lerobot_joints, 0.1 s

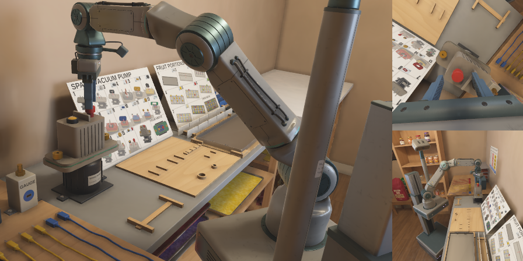R joints -67 40 -46 63 27 87 136, 493 412 262, 0 0 -100, -95 31 0, 60. Torso joints 448. Base. Camera -482 594 563, 82 -44 -35, -44 -89 9
{"j1.pos": -67.0, "j2.pos": 40.2, "j3.pos": -45.5, "j4.pos": 62.9, "j5.pos": 27.4, "j6.pos": 86.8, "j7.pos": 135.5, "grip.pos": 54, "t1.pos": 448.1, "forward.pos": 0.0, "left.pos": 0.0, "turn_left.pos": 0.0}

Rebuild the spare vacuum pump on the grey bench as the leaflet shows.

{"j1.pos": -68.9, "j2.pos": 36.4, "j3.pos": -46.5, "j4.pos": 64.0, "j5.pos": 25.4, "j6.pos": 89.1, "j7.pos": 136.2, "grip.pos": 54, "t1.pos": 448.2, "forward.pos": 0.1, "left.pos": 0.1, "turn_left.pos": 0.0}
